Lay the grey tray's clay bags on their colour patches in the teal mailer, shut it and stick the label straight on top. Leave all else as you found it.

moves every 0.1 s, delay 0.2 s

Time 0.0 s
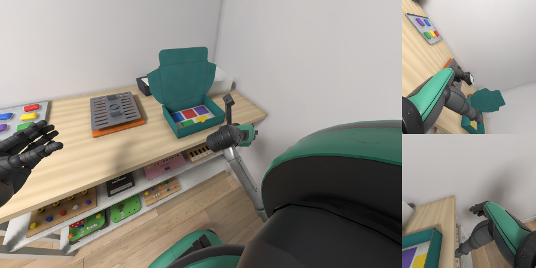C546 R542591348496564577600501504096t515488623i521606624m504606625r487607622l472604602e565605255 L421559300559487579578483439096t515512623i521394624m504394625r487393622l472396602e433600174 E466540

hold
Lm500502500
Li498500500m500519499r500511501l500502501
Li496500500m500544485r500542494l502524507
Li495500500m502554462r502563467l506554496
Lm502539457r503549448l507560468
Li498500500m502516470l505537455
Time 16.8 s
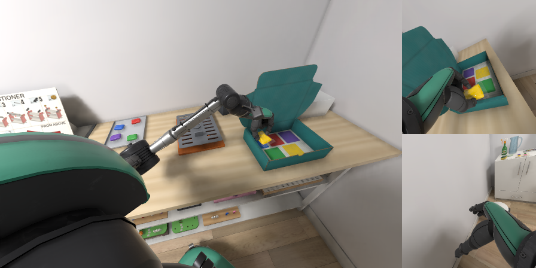C542 R625593226572564528535501406096t515488623i521606624m504606625r487607622l472604602e543606174 L555589344519598490408514462014t515474625i515434626m507457572r491459564l479461558e451581319 E538536

L557505501499509506500
L557506503499509506500
L550505504499508505500
L538504503499506503500
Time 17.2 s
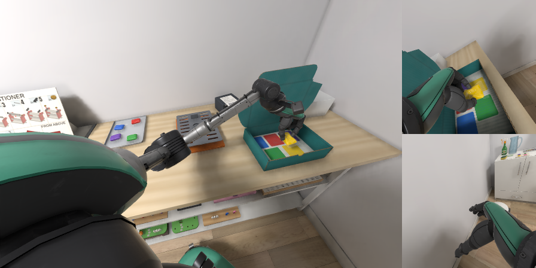C542 R625593226572564528535501406096t515488623i521606624m504606625r487607622l472604602e543606174 L576591344509599486404505474014t515474625i515434626m507457572r491459564l479461558e471576320 E538536

L523502502500503502500
L510500501
hold
hold
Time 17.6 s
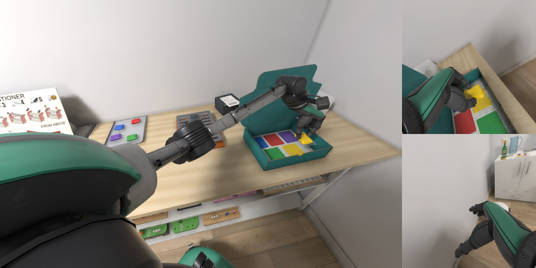C542 R625593226572564528535501406096t515488623i521606624m504606625r487607622l472604602e543606174 L590593345502599484402499482014t515474625i515434626m507457572r491459564l479461558e489566318 E538536

hold
L498512505500499499500
L497524509500498499500
L497532507
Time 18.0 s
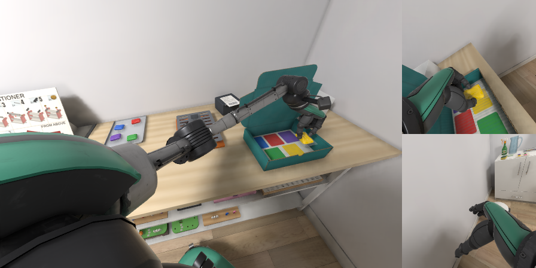C542 R625593226572564528535501406096t515488623i521606624m504606625r487607622l472604602e543606174 L590593345503599485402500481014t515474625i515434626m507457572r491459564l479461558e490566318 E538536

L499532502
L500530500
L500523500
L500513499
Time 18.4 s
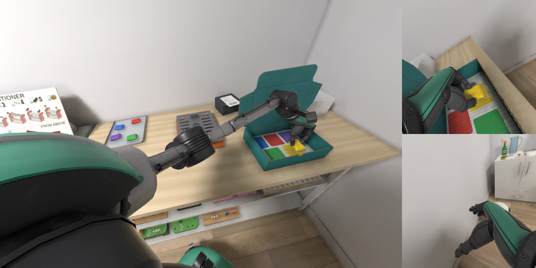C542 R625593226572564528535501406096t515488623i521606624m504606625r487607622l472604602e543606174 L589607347504599484402500479014t515474625i515434626m507457572r491459564l479461558e489570316 E538536

L500504499
hold
hold
hold
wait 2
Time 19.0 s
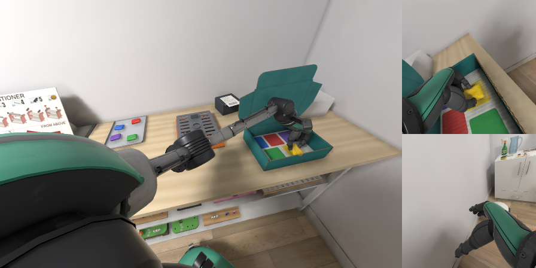C542 R625593226572564528535501406096t515488623i521606624m504606625r487607622l472604602e543606174 L589611347504599485402500479014t515474625i515434626m507457572r491459564l479461558e489572315 E538536

hold
Lt500498500i500501500m500500501r500500501
Lt500504500i500495500l500500501
Lt500510500i500489500m500499502
Lt500512499i500488499r499500501
Li500491500
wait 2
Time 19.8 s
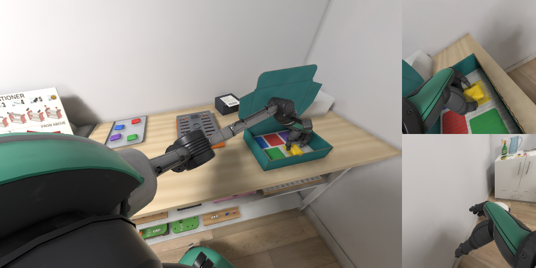C542 R625593226572564528535501406096t515488623i521606624m504606625r487607622l472604602e543606174 L589611347504599485402500479032t514486624i515421625m507456574r490460566l478461559e489572315 E538536

hold
L500492499
L500478499
L492467499500498500500
L480464499500494499500
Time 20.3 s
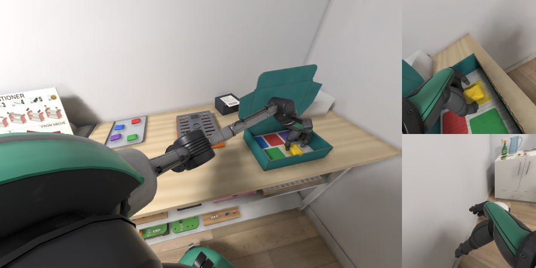C542 R625593226572564528535501406096t515488623i521606624m504606625r487607622l472604602e543606174 L589610347504599485402500479034t514487624i515419626m507456574r490460566l478461559e489572315 E538536

L466469497499490498500
L454478496499486497500
L447487496499484497500
L445490497499483497500
